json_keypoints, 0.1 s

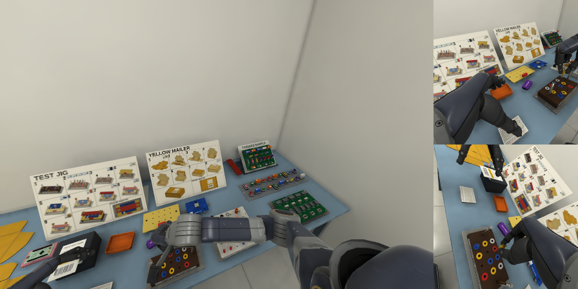R 402 54 128, 0 0 -100, 74 67 0, 0, tips 15 35 125, 17 55 126, 6 45 64, -10 41 58, -22 41 52. L 412 304 147, 0 -56 -83, -94 29 -19, 96, tips 15 12 123, 21 -106 124, 4 -106 125, -13 -107 122, -28 -104 102. Base. Camera 117 -29 715, 80 -30 -53, -35 -94 0
{"right": {"points": [402.4, 54.7, 247.7, 395.0, 47.5, 127.7, 409.8, 60.9, 127.7], "thumb": [14.9, 35.0, 124.6], "index": [16.9, 55.0, 126.2], "middle": [6.2, 44.7, 64.3], "ring": [-9.6, 41.5, 57.5], "little": [-21.5, 41.3, 52.4]}, "left": {"points": [412.5, 371.2, 245.8, 357.4, 320.3, 135.7, 466.4, 287.2, 157.6], "thumb": [15.1, 12.0, 123.1], "index": [21.1, -105.7, 124.2], "middle": [4.0, -106.2, 125.3], "ring": [-12.5, -106.9, 121.5], "little": [-28.1, -104.4, 102.2]}, "base": [0.0, 0.0, 0.000]}

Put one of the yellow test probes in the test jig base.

{"right": {"points": [401.6, 78.9, 214.5, 394.6, 72.5, 94.5, 409.4, 85.9, 94.6], "thumb": [15.8, 42.6, 122.1], "index": [17.1, 47.1, 123.8], "middle": [6.2, 44.7, 64.1], "ring": [-9.7, 41.3, 58.1], "little": [-21.0, 40.9, 52.8]}, "left": {"points": [412.4, 371.1, 246.3, 357.4, 320.2, 136.0, 466.4, 287.1, 158.0]}}
